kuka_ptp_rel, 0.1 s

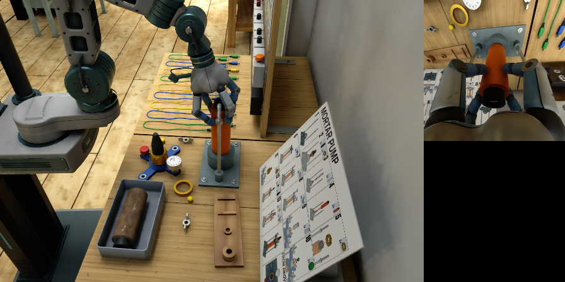R joints -6 5 -5 128 9 42 -40, 568 -16 196, 27 -11 -96, 81 57 16, 49, tips 0 -34 156, 37 0 157, 0 34 157, -33 0 157. Torso joints 574. Base. Camera 542 -793 794, 0 74 -67, 100 -1 -1

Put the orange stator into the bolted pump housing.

PTP_REL {A1 0.01, A2 0.00, A3 0.29, A4 0.19, A5 -0.07, A6 -0.45, A7 0.09}
GRIP(34.7)
SET_thumb({thumb_x 0.0, thumb_y -9.9, thumb_z 4.4})
SET_index({index_x 15.4, index_y -0.5, index_z 9.0})
SET_middle({middle_x 0.5, middle_y 15.0, middle_z 8.5})
SET_ring({ring_x -14.1, ring_y -0.5, ring_z 8.0})
